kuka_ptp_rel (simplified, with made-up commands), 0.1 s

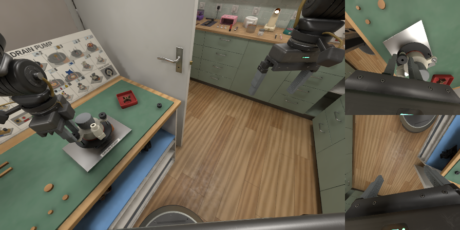R joints -29 140 53 117 -77 42 157, 425 -318 1125, 0 0 -100, 0 100 0, 110. L joints 135 47 -121 136 -71 23 98, 387 307 1002, 0 0 -100, 97 23 0, 31. Torso joints 666. Camera 129 -5 1360, 67 -4 -74, -6 -100 0

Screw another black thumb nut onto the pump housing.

R: PTP_REL {A1 -0.03, A2 0.05, A3 0.02, A4 -0.02, A5 0.01, A6 0.01, A7 0.03}
L: PTP_REL {A1 -0.34, A2 0.19, A3 0.45, A4 0.03, A5 -0.38, A6 -0.05, A7 12.56}
